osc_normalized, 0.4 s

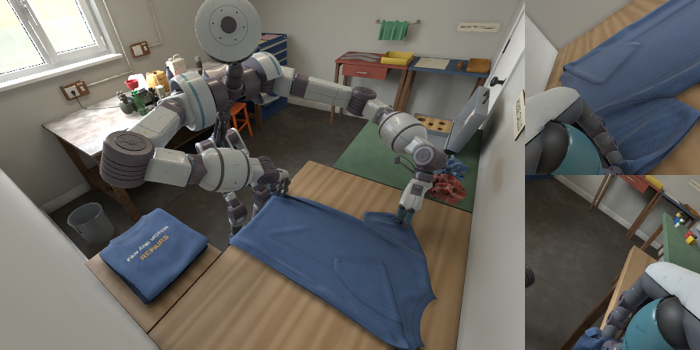R 443 -35 19, 0 2 -100, -28 96 2, 0, tips 23 52 150, 30 71 153, 6 73 152. L 877 214 20, 1 -4 -100, -36 93 -4, 0, tips 23 -51 150, 29 -70 153, 6 -71 153. Base. Camera 1077 -550 797, -64 44 -63, 61 78 -8

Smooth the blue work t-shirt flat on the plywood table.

[0.010, -0.029, 0.003, 0.000, 0.000, 0.000, 1.00, 0.008, 0.071, -0.028, 0.000, -0.054, -0.021, 0.001, -0.036, -0.008, 0.008, -0.021, 0.001, 0.000, 0.000, 0.000, 1.00, 0.010, -0.075, -0.030, 0.000, 0.057, -0.022, 0.003, 0.024, -0.011, 0.000, 0.000, 0.000]
